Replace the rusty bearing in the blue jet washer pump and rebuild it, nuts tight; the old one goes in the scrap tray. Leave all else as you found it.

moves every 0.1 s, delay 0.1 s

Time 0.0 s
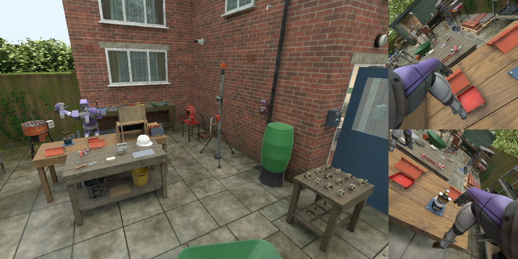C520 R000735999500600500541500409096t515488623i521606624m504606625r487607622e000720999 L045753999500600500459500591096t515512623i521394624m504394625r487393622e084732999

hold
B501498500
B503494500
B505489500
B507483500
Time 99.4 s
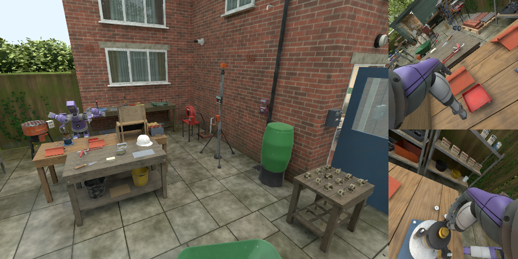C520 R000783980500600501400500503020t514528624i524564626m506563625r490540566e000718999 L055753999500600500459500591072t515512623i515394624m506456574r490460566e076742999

R500499500500499500500t502514496i499494498m500496498e514469520
R499499500500468500500t503515496m500496499r500500497e494481511
R499499500500451500500i498492498m499495498r500500497e475496498
R499499500500447500500t502515496m499495498e465505492
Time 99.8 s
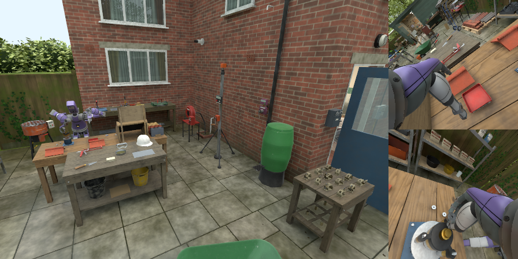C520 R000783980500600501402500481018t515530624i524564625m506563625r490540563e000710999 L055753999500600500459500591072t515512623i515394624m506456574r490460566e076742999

R499500499500448500500t501516495i498491498m500495498r500500497e459510491
R500499500500447500500e456515492
R500499500500446499500t500516495r500501497e450522492
R500500500500448499500e447531492
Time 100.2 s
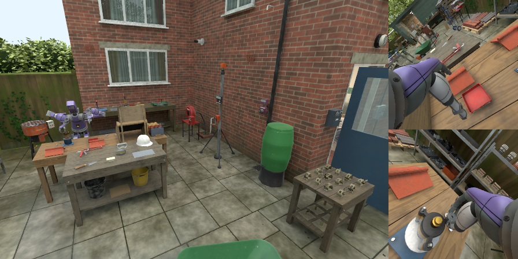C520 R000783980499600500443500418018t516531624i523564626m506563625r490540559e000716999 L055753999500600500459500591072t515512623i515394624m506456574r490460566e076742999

R501500500500447499500e446535496
R500499500500448500500t501512496i499492497m500495498r500501499
R500499500500447500500t501505499i500497499m500498499r499500500
R500500500500449500500t501500500i500501500m500501500r500500501
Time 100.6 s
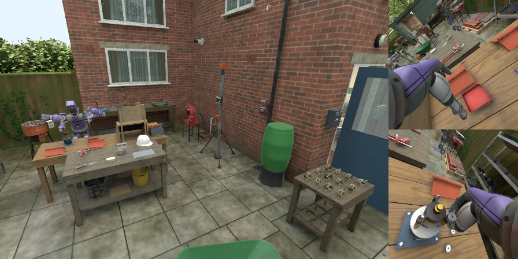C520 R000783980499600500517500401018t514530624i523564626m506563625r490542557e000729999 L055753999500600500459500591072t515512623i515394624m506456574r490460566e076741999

R501499500500466499500t501499500i500502500r500499501
Rt501498500i500502500m500502500
R501500500500498500500t500498500i500502500m500502500
R500500500t500497500i500503500m500503500
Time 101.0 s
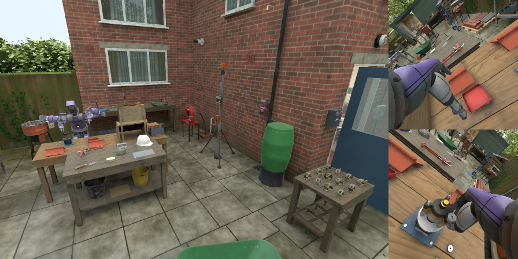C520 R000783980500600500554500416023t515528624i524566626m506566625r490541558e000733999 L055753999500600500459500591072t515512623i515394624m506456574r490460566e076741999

hold
Rt500499500i500502500r500500501
Rt500499500m500501500r500500504
Rr500499506
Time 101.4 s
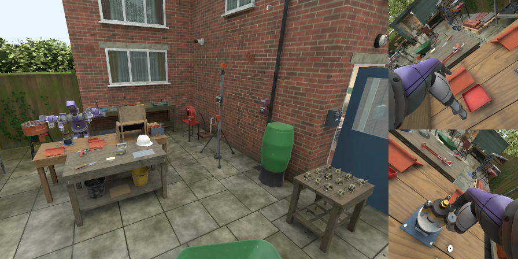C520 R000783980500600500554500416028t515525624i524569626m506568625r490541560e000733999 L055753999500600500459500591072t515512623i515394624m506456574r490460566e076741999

Rr500500505
Rr500500504
hold
hold
R500500500500521500500
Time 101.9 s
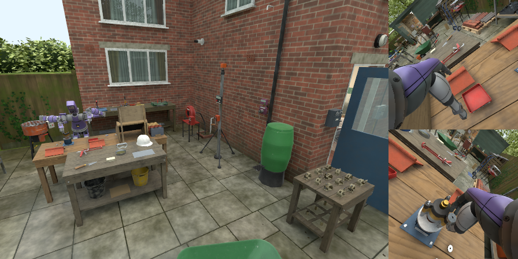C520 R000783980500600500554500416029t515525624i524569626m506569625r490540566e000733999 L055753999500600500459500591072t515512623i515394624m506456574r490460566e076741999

R500501500500543500500
R501500500500552500500e547482486
R501500500500553501500
R500499500500553501500e552486491
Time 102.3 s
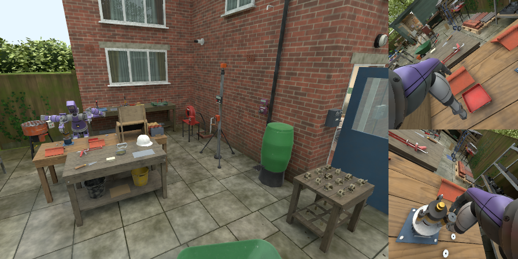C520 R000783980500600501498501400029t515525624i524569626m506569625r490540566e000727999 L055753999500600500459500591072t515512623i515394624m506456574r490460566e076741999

R500500500500554501500i500499500
R500500500499554501500e547486499
R500500500500552501500t500502500i500496500m500498500e544480505
R500499500500552501500t500504500i500494500m500496500e539480508
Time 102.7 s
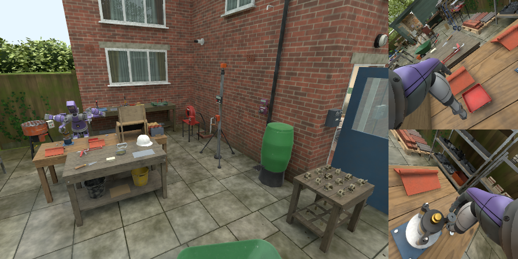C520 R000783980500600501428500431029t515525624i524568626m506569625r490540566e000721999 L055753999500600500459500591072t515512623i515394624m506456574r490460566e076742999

R500499500500551500500t500504500i500494500m500496500e533489506
R501500500499543500500t500504500i500495499m500495500
R500500500500535501500t501499500i500499499m500495500
R500501501501529501500t502505499i499496499m500498499e520485511
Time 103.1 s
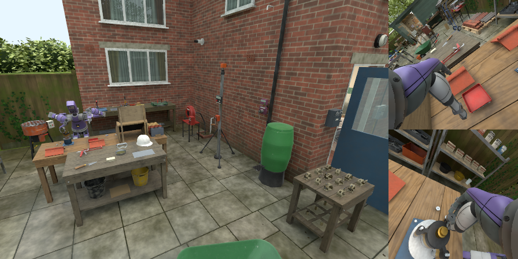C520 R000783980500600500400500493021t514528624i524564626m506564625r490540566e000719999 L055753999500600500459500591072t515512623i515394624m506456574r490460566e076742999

R500500500500514500500t502512497i499493498m500497498r500500497e521468521
R500498499499482499500t502519495i499491498m500496498
R499499500500457500500t502517495m500495497r500500497e484489504
R499499500500448500500i498489497m500493497r500500497e471499497
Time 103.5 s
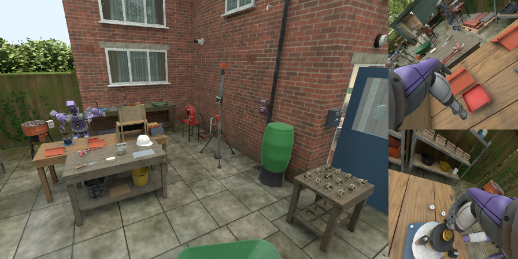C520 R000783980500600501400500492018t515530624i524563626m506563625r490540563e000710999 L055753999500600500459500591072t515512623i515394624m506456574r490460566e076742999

R500499500500446500500e463507492
R500499500500447499500t502517495r500500497e457514490
R500499500500448499500m499494498r500501497e453518491
R500499500500449500500e452524493
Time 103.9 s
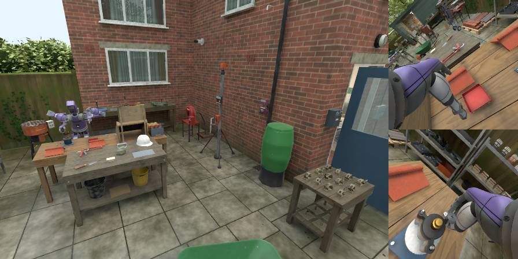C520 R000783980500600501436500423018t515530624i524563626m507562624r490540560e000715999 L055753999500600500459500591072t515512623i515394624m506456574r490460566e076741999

R501500500500447500500r500501497e448531495
R501500500500448499500e447536499
R500499500500447499500t501509498i499494499m500496499r500500499
R500499501500447500500t501501500i500499500m500499500r500500501
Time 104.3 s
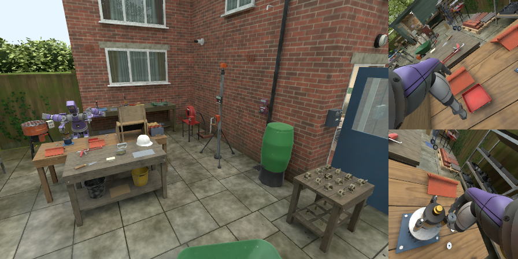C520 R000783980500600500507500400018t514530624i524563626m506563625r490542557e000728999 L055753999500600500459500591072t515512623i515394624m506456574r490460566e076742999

R500499501500466500500t501499500i500501500m500501500r500500502
R501500501500507500500t500499500i500501500m500501500
R501500500500540500500t500498499i500502499m500502499e535485489
R501500500500552500500t500497499i500502499m500502499
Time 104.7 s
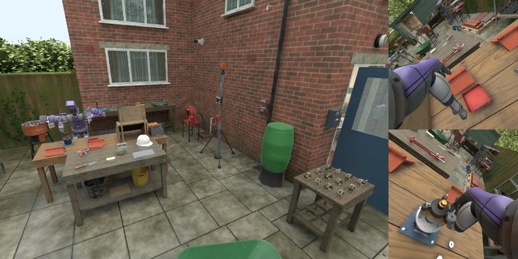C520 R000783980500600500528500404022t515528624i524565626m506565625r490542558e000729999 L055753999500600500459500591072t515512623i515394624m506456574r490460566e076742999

R500500500500553501500t500496500i500504500m500503499e552484489
R499501500500554501500t500498500i500503500
R500500500500554501500i500503500r500499501e549490495
R500500500500554501500i500501500m500501501r500499504e547482502
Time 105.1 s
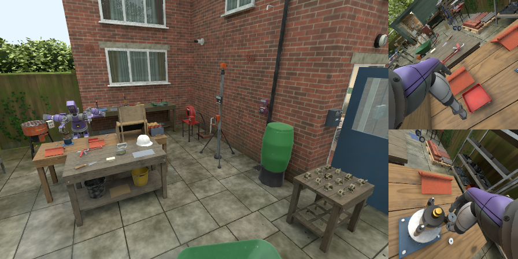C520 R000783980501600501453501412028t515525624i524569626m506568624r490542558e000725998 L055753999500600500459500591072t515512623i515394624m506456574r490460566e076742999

R500499500499554502500t500504501i499494500m501497501r500499507e543480506
R499499500499553501500i499494500e538483508
R500500500500548501500t500504500i500493499m500495500r500500504
R500499500500540500500t500505500i500499500m500495500
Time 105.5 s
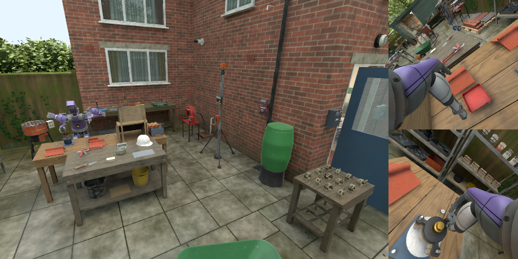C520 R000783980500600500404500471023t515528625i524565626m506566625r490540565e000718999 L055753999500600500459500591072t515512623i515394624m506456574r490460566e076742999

R500501501500531500500t501504499i500497499m500499499e515497503
R500501501500526501500t502510497i499494498m500497498r500500498e523475517
R500499499500502500500t503513496i499492498m500497498r500500497e517468521
R499499499500470499500t503514496m500496498e497479512
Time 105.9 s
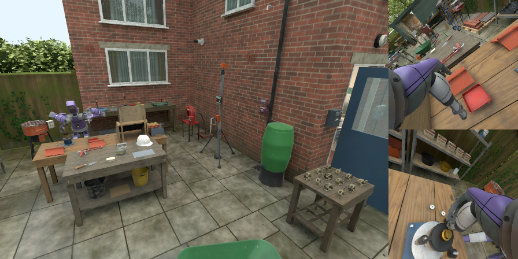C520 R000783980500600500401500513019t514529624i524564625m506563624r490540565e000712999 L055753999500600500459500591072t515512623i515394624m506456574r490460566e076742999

R498499500500451500500t504514496i498491497m500495498r500500497e477495499
R499499499500448500500t504516495i498490497m500494498r500500497e467504493
R500500499500447500500m500496498e461510491
R501499499500448500500m500496499r500500497e457515491
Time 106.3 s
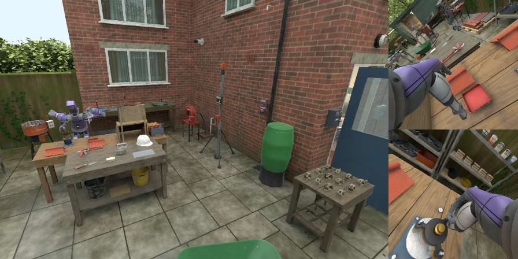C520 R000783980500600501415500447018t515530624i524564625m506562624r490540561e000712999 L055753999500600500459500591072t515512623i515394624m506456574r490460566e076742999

R501499499500448499500t502516495e452522491
R501500499500446499500e447527493
R501500500500446499500r500501498e446532497
R501499500500448499500t503513496i499491497e448535502
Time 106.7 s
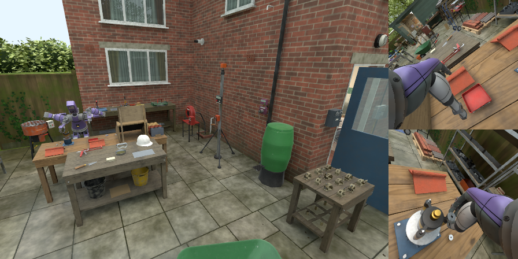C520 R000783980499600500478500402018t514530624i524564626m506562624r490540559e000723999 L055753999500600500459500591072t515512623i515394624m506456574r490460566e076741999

R501499500500448499500t501505499i499496499m500498499r500500499
R501499500500449499500t500499500i500501500m500500499r500499501
R502499501500465500500m500501500
R501499501500485500500t501499500i500502500m500502500
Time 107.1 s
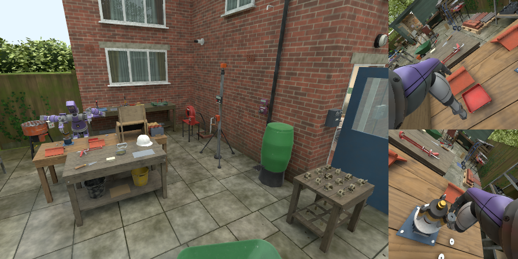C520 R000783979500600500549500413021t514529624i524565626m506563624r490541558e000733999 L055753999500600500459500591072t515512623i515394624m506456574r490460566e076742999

R501500501t501498500i500502500m500502500
Rt501497500i500503500m500503500
hold
Rt500499500
